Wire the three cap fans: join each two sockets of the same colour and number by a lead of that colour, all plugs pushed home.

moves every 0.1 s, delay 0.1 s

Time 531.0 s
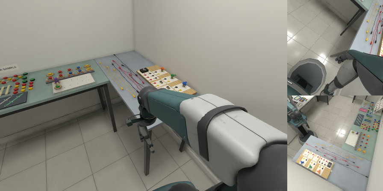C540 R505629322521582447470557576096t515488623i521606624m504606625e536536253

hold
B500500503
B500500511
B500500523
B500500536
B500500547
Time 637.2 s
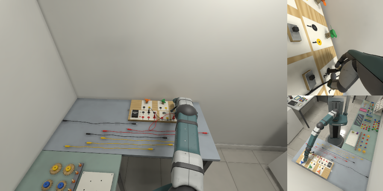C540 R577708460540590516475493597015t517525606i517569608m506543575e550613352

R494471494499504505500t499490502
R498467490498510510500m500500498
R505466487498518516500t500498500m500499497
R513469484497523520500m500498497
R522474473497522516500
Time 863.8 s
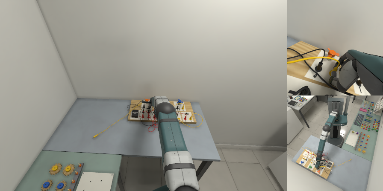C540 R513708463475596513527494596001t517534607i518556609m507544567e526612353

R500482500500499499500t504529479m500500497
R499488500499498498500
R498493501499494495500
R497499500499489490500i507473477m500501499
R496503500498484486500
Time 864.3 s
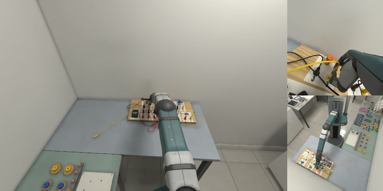C540 R513702463481598511518493598000t517535607i519556609m507544564e525609353

R495505500498481484500
R495503500498484487500
R496502500499489491500t505525482i506475480m500501499
R498501500500494495500t504522485i505478484m500501498
Rt503518488i504482487m500501497
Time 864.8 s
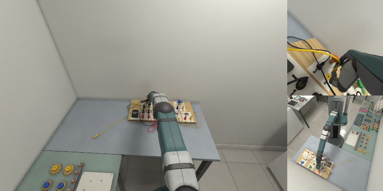C540 R512704463499600506493494600001t517535607i518556610m507545562e524613353

Rt502515491i503485490m500500498
Rm499500500
R501500500500501501500t502514492i503486491m500500501
R502501500500506505500t502512493i502487492
R503501500500511509500t502511494i502488493m500500501
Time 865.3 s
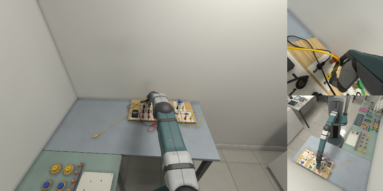C540 R512704463497600506496494600002t517535607i519556609m506546561e524613353

R504501500501514511500t502510494i502489493
R504502500501515512500t502510495
R504502500501515512500t502509496i498490494
R503503499500513511500i501490494
R503503500500509507500i502491494
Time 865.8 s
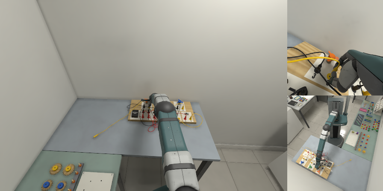C540 R513705463478597510523495597002t517534607i518556610m506546562e525611353

R502504500500505504500
R501504500
R500505499
R500504500
R500504500
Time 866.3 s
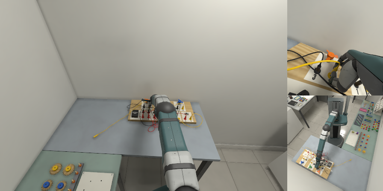C540 R513707463475596511527496596002t517534607i519556609m506546562e526613354

R500503500
R500503500
R500504500t502510495i501490494
R500505500
R500505500t502512494i502489493
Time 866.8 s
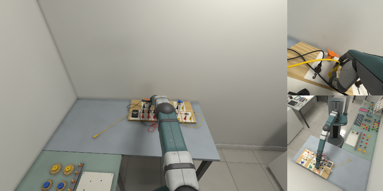C540 R513709463475596511527496596002t517534607i518556609m506546562e526614354

Rt502513493i503488492
Ri502487492
hold
hold
hold
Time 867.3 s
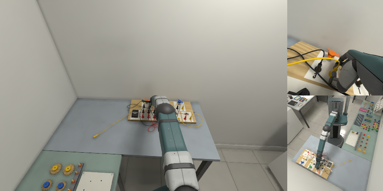C540 R513709463475596511527496596002t517534607i520556609m506546562e526615354

R500501500t502516492i502485490m500499501
Rt504524485i504478483m500499502
R500502500t504529480i505474478
R500504500t505529479i506474477
R500507500m500500499
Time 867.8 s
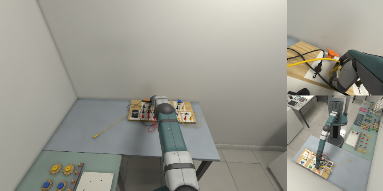C540 R513709464475596511527496596001t517534607i519556609m506545564e526615354

R500510499
R500512499
R500512500
R500511500
R500513500
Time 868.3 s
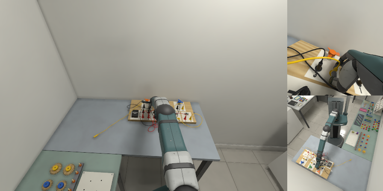C540 R513711464475596512527495596001t517534607i519556609m506545563e526617355

hold
hold
R500507500i506474478
R500501500t503522486i504480485m500500503
R500500500t501508495i501495494m500499506
R500500500500501501500t501497500i499507498m500499510
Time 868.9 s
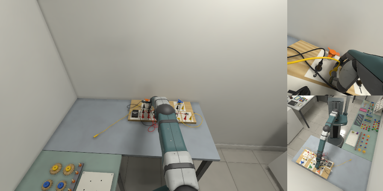C540 R513711463475596511527496596001t517534607i519556609m506545564e526616354

R500499500501501501500t501495500i499509499m500499509
R501497500502501501500t501494501i499509500
R500497500502501501500t500496500i499504500
R499497500501501501500t500499500
Ri500499500
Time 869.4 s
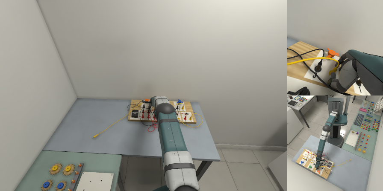C540 R513710463474596514529494596011t518529607i517565607m506543574e526614354

Rt500501500
hold
hold
R503490498t498489500i498512500
R505478496t498486502i498516503
R503467494499497497500t498486503
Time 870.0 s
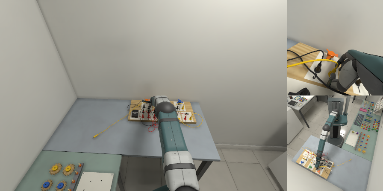C540 R514705462474596514529494595022t517522607i516574608m506543574e526609353

R496463491498491493500
R485462488496483487500t499496501
R474464484495478484500
R460472476495477486500
R449482468496479490500
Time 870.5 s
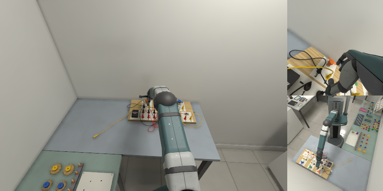C540 R505688455492600503499497600033t515514609i516580610m506543574e521591349

R442492462498483494500
R440498460499486497500
R439502460499487499500
R438503460499488499500
R438502460500487499500
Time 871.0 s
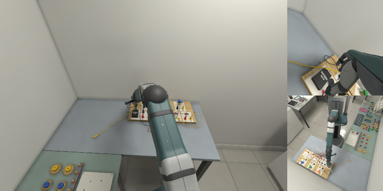C540 R476686434498600501473499596033t515514609i516580610m506543574e508580341

R439502459500487499500
R439503459499487499500
R440504460499487499500
R442508462500487499500
R445512463500488500500
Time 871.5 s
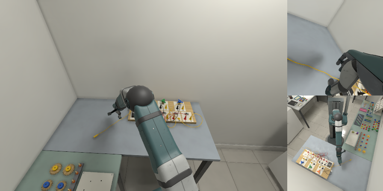C540 R446688414501600501451500587033t515514609i516580610m506543574e495577333

R449518465500489500500
R452522467500490500500
R456527471500491500500
R460529474500492500500
R469526479500494500500
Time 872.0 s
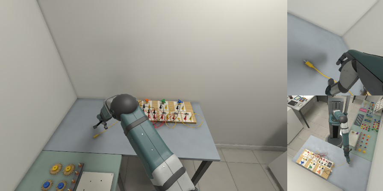C540 R422700398501600501436500577033t515514609i516580610m506543574e482585330

R478519484500496501500
R488510491
hold
R499500499500500500500
hold
Rt501504497i501494497
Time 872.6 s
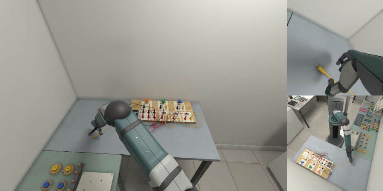C540 R416706394501600501433500574033t515514609i516580610m506543574e478589329

R499502499t502511497i502488497
R497505498t501512498i501489498
R495509497500499500500t501511499i500492499
R493511496t501508500i500495500
R493513496500499500500t500501499i500498499
